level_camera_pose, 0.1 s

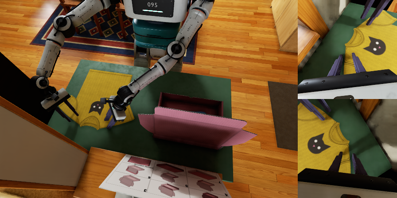R -476 875 385, 26 93 -28, -74 0 -68, 40. L -267 876 343, -50 84 -21, -38 0 92, 39. Base. Camera 903, -4 87 49, 100 5 0
R381719346526593472426500432040 L433719336450584479462500592039 B500500500

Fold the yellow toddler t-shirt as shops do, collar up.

R381721346525593473426500432040 L433721336450584479462500592039
